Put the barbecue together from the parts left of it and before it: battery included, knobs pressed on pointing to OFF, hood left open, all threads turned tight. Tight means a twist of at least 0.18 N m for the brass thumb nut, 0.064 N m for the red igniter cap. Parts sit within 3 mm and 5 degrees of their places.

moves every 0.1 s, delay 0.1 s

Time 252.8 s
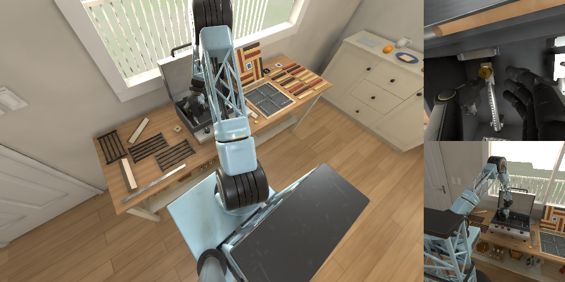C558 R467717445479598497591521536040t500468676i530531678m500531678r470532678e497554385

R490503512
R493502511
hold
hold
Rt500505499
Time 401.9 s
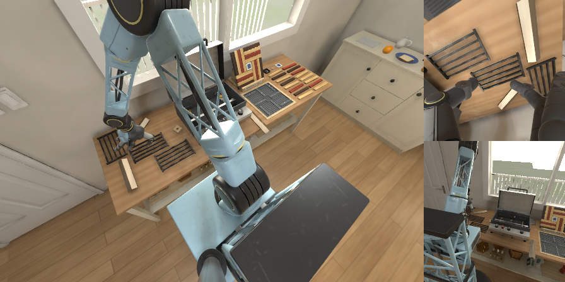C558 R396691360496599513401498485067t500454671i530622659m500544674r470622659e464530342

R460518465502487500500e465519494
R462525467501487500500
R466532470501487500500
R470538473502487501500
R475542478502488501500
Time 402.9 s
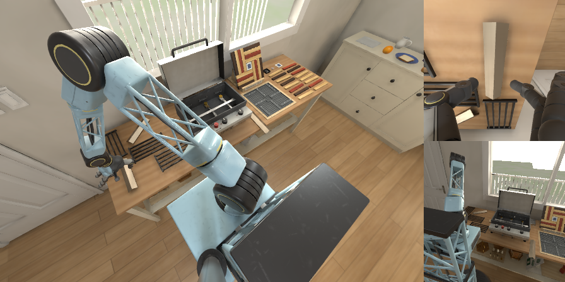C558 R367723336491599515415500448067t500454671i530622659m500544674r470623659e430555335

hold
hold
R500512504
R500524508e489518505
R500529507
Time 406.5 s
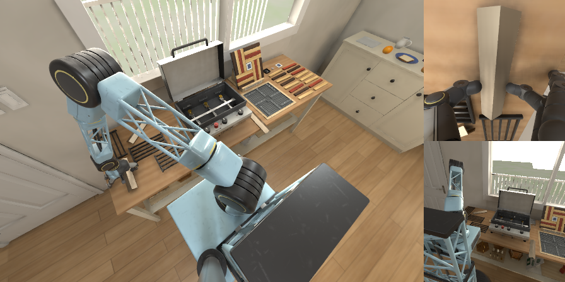C558 R367736339491598515415500448046t500463660i530613667m500532661r470612667e424564335

R500478500
R501473500t500511496i500498501m500483494r500498501
R501473500t500511495i500498501m500482493r500498501
R501479500
R500488500t500512495i500497502m500480492r500499501
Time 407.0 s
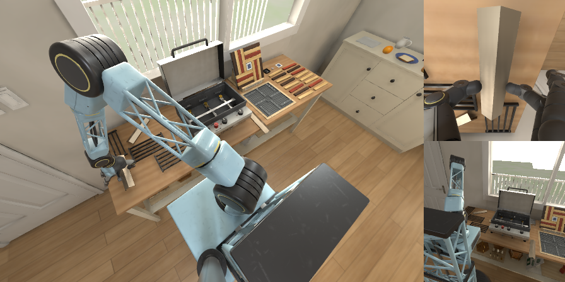C558 R367724338490598515415500448046t500463660i530610668m500532661r470609668e430555336

hold
Rt500513494m500479491r500498502
Rt500514494i500498501m500478490r500497502
R500497501500501500500
R503487503500505500500t500515494i500498501m500477490r500498501
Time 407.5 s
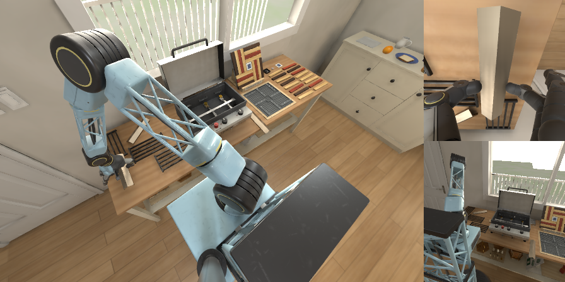C558 R367722339491598515415500448046t500463660i530606670m500532661r470607670e431555336

R506473506500510499500t500515493i500498501m500476489r500498501
R510460509500515499500e524476504
R513453512500519498500t500516493i500498501m500474488r500498501
R517452517499523498500
R521453521499525498500t500517492i500498502m500473487r500497502
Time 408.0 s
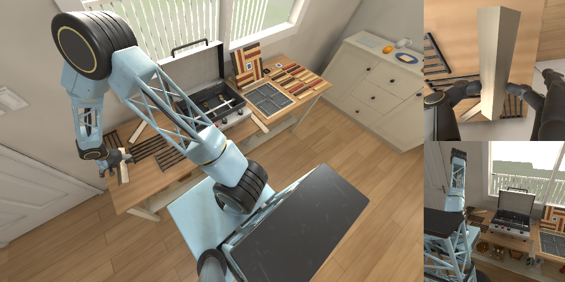C558 R371705343496598517404501471046t500463660i530604671m500532661r470604671e443542336

R526459526499528497500
R531467530499530497500t500519491i500497502m500472486r500497502
R535479535499531497500
R539488538499531497500i500499500m500470485r500498501
R541496540498531497500t500520491i500498500r500498501
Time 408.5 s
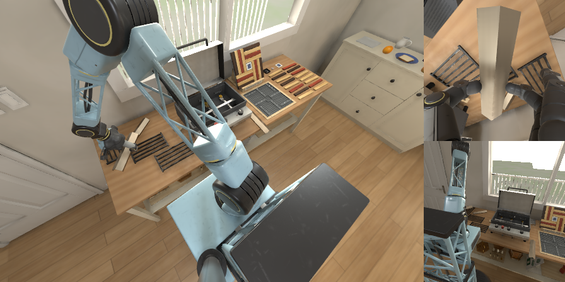C558 R387688358508599514403504523046t500463660i530601674m500532661r470601674e457531337

R541499541498530498500i500498501m500469484r500498501e518498517
R541500541498530498500t500521490i500497501r500498501e518499518
R541500540498530498500m500468483r500498501e517500517
R541500540498531498500e517501517
R541500540498531498500t500522489i500498501m500467482r500497501e518501518
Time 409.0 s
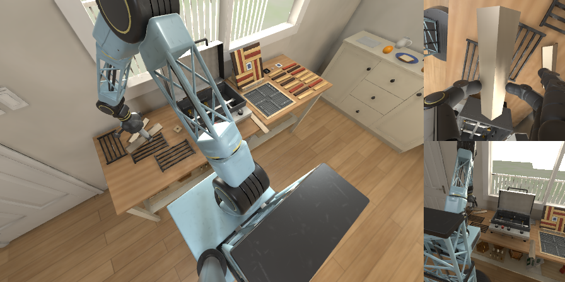C558 R409687378516599504430509571046t500463660i530597675m500532661r470598675e467531346

R541500540498532499500e519502518
R541501540498532499500e519503519
R540501539498532500500
R540501539498532500500
R540501538498531500500
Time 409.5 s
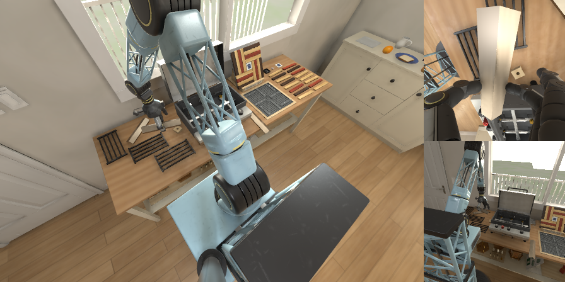C558 R431688398515598490483513598046t500463660i530596676m500532661r470595676e477532356

R539501537498531501500
R539502536498532501500
R539502536498532501500
R539502536497532501500t500523489i500499501m500466482r500499501
R539501536498532501500
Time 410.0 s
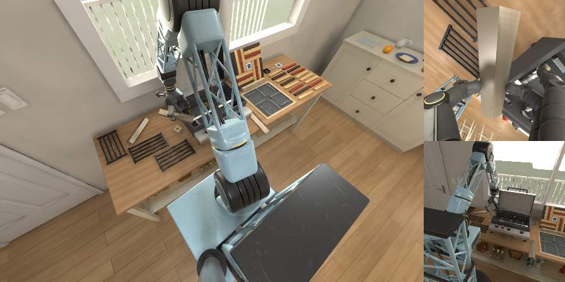C558 R452689417505598479540517590046t500463660i530596676m500532661r470595676e488536366

R537501534498530501500e524508517
R533502530498526501500
R527507524499521501500
R520513518499516500500
R511520510500509500500
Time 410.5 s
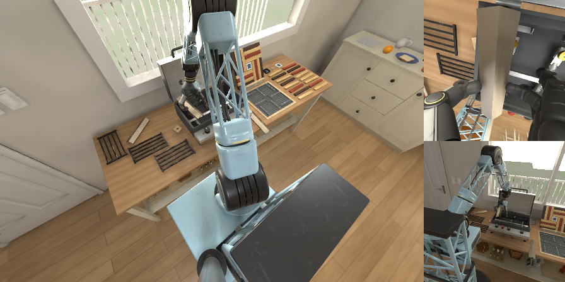C558 R468691432492597476577521561046t500463660i530595676m500532661r470595677e497541374

R504522505500504500500
R501515501
R500505500501500500500
hold
hold
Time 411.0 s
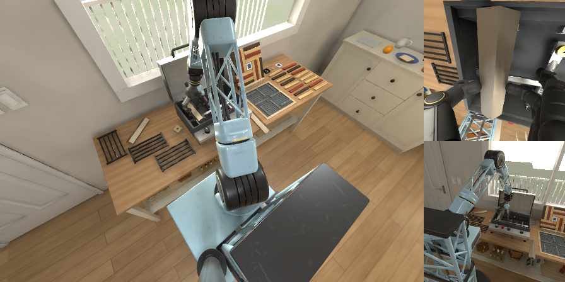C558 R471699434491597477580521556046t500463660i530595676m500532661r470595677e497545378

R501500498500501500500
R502502495499501499500
R502505496
R501509499
R500514500
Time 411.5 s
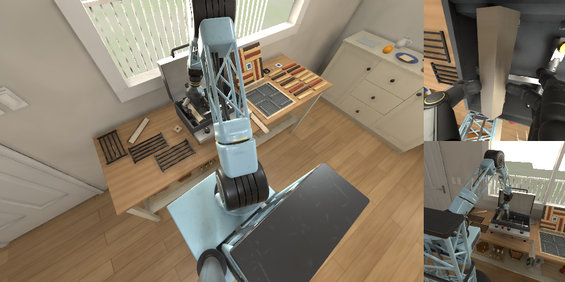C558 R471700433492597476581521555046t500463660i530595676m500532661r470595677e497546378

R500516500
R499514499
R500511499
R500509500
R500508500
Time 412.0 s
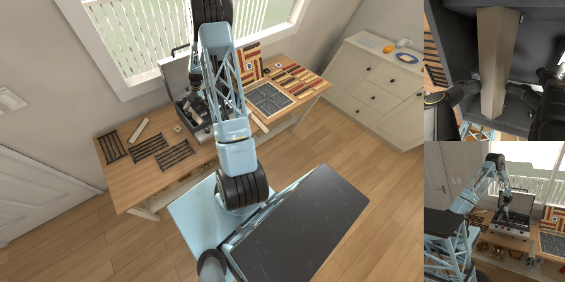C558 R471708433492597476581521555046t500463660i530595676m500532661r470595677e496550382

R500505500
hold
R500499500500500501500
hold
hold
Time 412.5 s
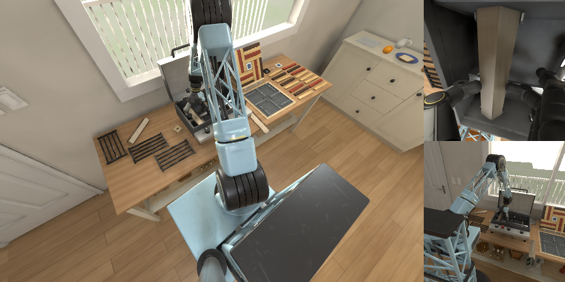C558 R471709433491597476581521554046t500463660i530595676m500532661r470595677e496551382

R500500500t500518492m500474488
Rt500506498m500490497
R501499501t500500501m500500501
Rt500499501m500501500
R501499501t500499501
Rt500499502m500502500
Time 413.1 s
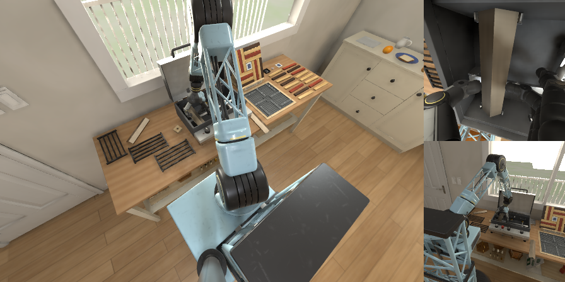C558 R471709433491597476581521554047t500462661i530595676m500532662r470594677e496551382

Rt500496506m500504500
Rt500498505m500504501
R500498500t500500501r500501499
R501490501t500502497m500502500
R502480501t500501498r500502499
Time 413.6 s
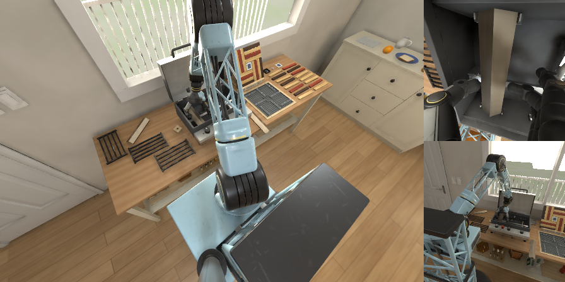C558 R472708433491597476581521554053t500461665i530595676m500536663r470594677e497550381

R503470502i500504498m500501501r500505498
R501465501500498500500t500499500i500516491m500503504r500517491
R494466493501492500500t500495505i500517491m500505509r500519489
R485472483502485501500t500494507i500516490m500506510r500518489
R474482472503477502500t500496506i500514489m500503507r500514489e497481480
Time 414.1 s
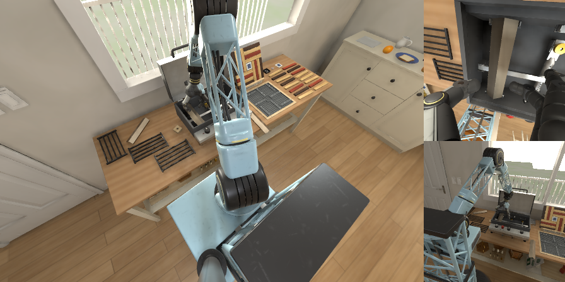C558 R469692431493597477574521564063t500457668i530612667m500543671r470614666e497539372

R467492466504471503500i500511491r500510492
R464497462505469503500i500509493
R463498461505468503500r500503497
R462497462505468503500t500500499r500501499
R460497465504468503500
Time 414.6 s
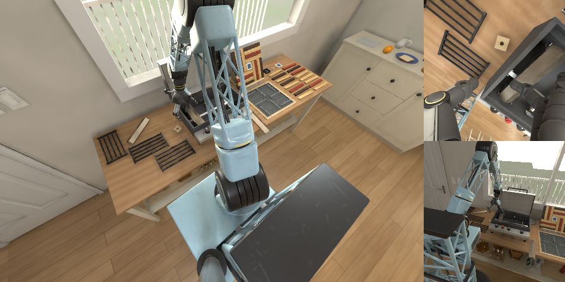C558 R451689412499599484527516595066t500455672i530625657m500544674r470624658e492532362

R455497471504469504500t500499500
R450498479503469504500
R447499489502471504500
R445499496502474505500
R445499503501477505500e486516513
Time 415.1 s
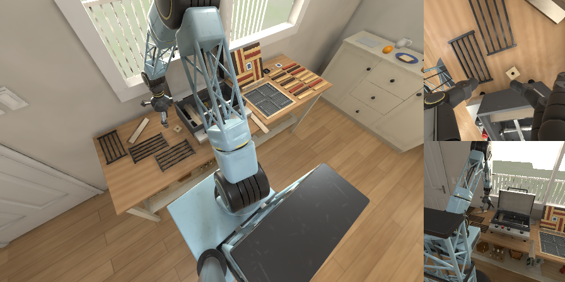C558 R425688403499599489472511596066t500454671i530625657m500544674r470625657e483533360

R446499508501478504500e485521517
R446500513501480504500
R445502514500481505500
R446506514500480505500
R447512515500480504500
